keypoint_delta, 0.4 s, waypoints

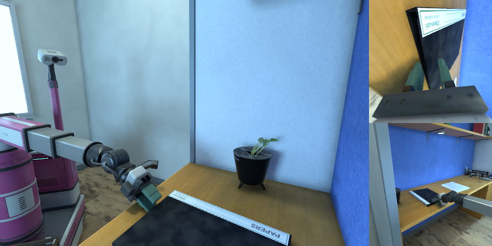R -101 349 516, 72 54 -43, 46 -84 -29, 33. Camera 1128, 0 20 98, 100 1 0

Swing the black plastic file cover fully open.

R507501495498505502502498498
